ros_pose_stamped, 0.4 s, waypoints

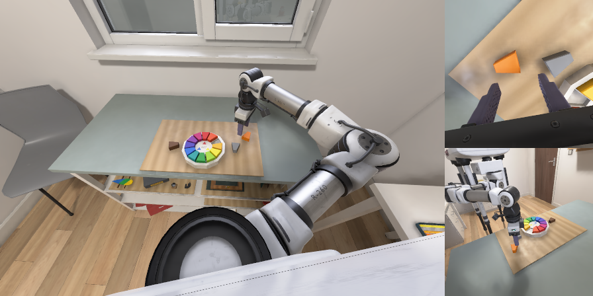R 712 -186 80, 0 1 -100, -77 64 0, 58. Camera 244 -12 554, 61 -10 -79, -16 -99 0
pose: {position: {x: 0.7116, y: -0.1863, z: 0.0799}, orientation: {x: -0.426, y: 0.905, z: 0.003, w: 0.002}}
gripper: {position: 0.0583}

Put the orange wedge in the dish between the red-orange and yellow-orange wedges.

pose: {position: {x: 0.7133, y: -0.2129, z: 0.0599}, orientation: {x: -0.430, y: 0.903, z: 0.000, w: 0.000}}
